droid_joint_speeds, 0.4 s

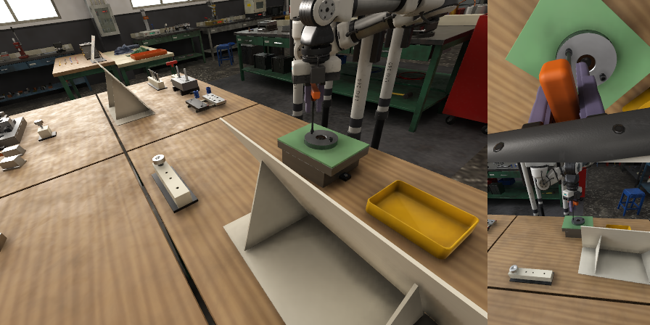R joints -106 108 75 127 -113 -91 -68, 522 218 173, 0 1 -100, -69 72 1, 17. Torso joints 627. Base. Camera 1045 574 429, -49 -66 -56, -75 65 -11

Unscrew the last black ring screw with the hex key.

[0.00, 0.02, -0.04, -0.01, -0.03, -0.02, -0.02, 1.00, 0.000, 0.000, 0.000, 0.000]
